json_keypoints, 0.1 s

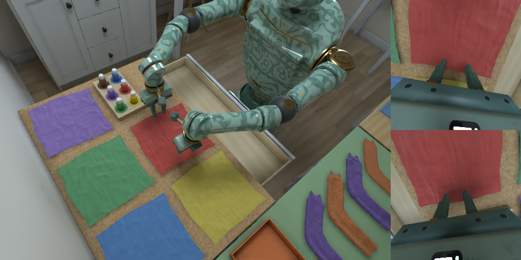R 694 -80 839, 1 18 -98, 100 -6 0, 32. L 702 109 840, -1 -18 -98, -100 6 0, 45. Base. Camera 996 401 1636, -40 -35 -85, -78 61 11
{"right": {"points": [693.1, -102.0, 956.7, 668.4, -78.9, 838.6, 720.1, -81.8, 838.6]}, "left": {"points": [702.8, 130.5, 958.0, 669.4, 110.5, 839.8, 734.5, 106.9, 840.1]}, "base": [0.0, 0.0, 0.000]}

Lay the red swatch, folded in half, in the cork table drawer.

{"right": {"points": [692.7, -101.8, 952.2, 668.1, -78.8, 834.1, 719.8, -81.7, 834.2]}, "left": {"points": [703.2, 130.8, 953.4, 669.8, 110.8, 835.3, 734.9, 107.1, 835.6]}}
